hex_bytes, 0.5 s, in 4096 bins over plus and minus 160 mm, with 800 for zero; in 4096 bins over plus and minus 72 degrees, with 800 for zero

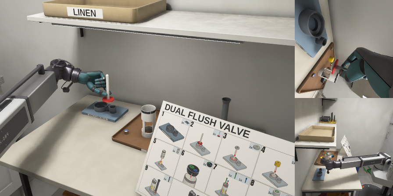R -183 516 1090, 66 44 -61, 69 -3 73, 0, tips 15 40 121, 16 62 122, 7 33 70, -8 28 64, -17 31 56. Base. Camera 661, -1 44 90, 100 1 0

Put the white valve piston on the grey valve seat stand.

B8E9AA5EB7CB7D87C0FFF800800800800800800800800800800800800800800800800800800
